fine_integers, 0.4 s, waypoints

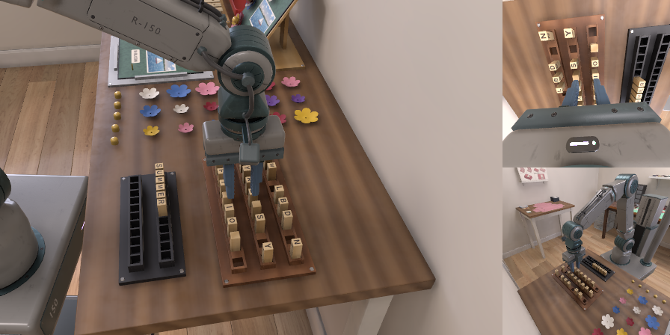R 490 28 89, 0 0 -100, -98 -19 0, 28. Camera 495 -490 611, 1 73 -68, 100 1 3
49036,2753,8911,24211,-19995,51,2793

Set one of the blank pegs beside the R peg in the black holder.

51399,2719,5667,24201,-20065,18,2793
